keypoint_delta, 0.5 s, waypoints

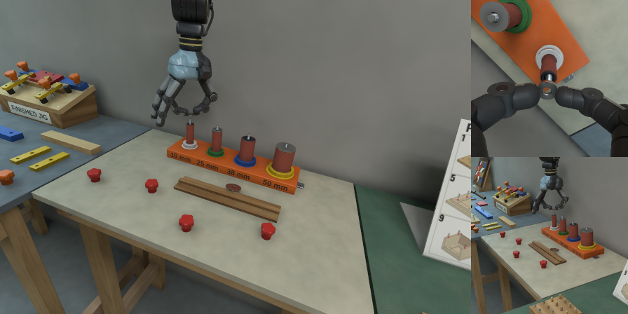R -108 246 673, 1 100 0, -87 1 -49, 15, tips 0 -22 159, 30 95 176, 0 16 160, -30 95 176. Camera 384, 6 49 87, 99 -12 0

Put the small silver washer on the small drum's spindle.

R499517498488500494513500508t500509496i500500500m500487493r500500500
